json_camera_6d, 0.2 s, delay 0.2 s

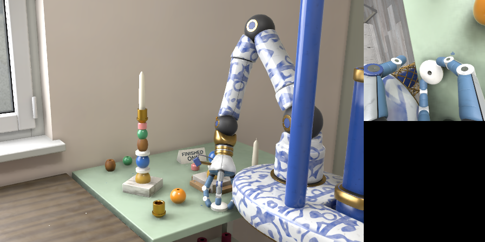R 117 255 1339, -11 95 -28, 15 29 94, 64, tips 0 -49 146, 33 17 148, -31 15 149. Base. Camera 613, 1 -97 -26
{"arm": {"position": [0.117, 0.255, 1.339], "rotation": [-0.982, -0.063, 0.180, 0.154, 0.293, 0.944], "gripper": 0.064, "thumb": [0.000, -0.049, 0.146], "index": [0.033, 0.017, 0.148], "middle": [-0.031, 0.015, 0.149]}, "base": [0.000, 0.000, 0.000]}

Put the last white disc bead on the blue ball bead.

{"arm": {"position": [0.117, 0.244, 1.337], "rotation": [-0.982, -0.062, 0.180, 0.154, 0.293, 0.944], "gripper": 0.049, "thumb": [0.000, -0.049, 0.146], "index": [0.025, 0.017, 0.147], "middle": [-0.022, 0.014, 0.147]}, "base": [0.000, 0.000, 0.000]}
